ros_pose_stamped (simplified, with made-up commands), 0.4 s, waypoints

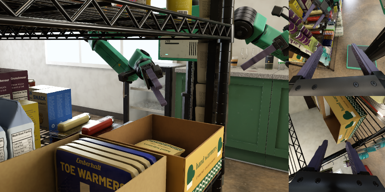R 453 75 151, 61 71 -37, -51 0 -86, 50. L 266 263 231, 16 -77 -62, -98 -17 -4, 80. Camera 1105 438 291, -83 -53 -19, -54 84 1
right_pose: {position: {x: 0.4527, y: 0.0752, z: 0.1514}, orientation: {x: -0.703, y: 0.434, z: -0.088, w: 0.557}}
right_gripper: {position: 0.0499}
left_pose: {position: {x: 0.2662, y: 0.2627, z: 0.2307}, orientation: {x: 0.683, y: -0.584, z: 0.347, w: 0.268}}
left_gripper: {position: 0.0800}

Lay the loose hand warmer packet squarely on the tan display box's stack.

right_pose: {position: {x: 0.4397, y: 0.0554, z: 0.1517}, orientation: {x: -0.705, y: 0.427, z: -0.090, w: 0.558}}
left_pose: {position: {x: 0.2663, y: 0.2626, z: 0.2308}, orientation: {x: 0.683, y: -0.585, z: 0.347, w: 0.267}}
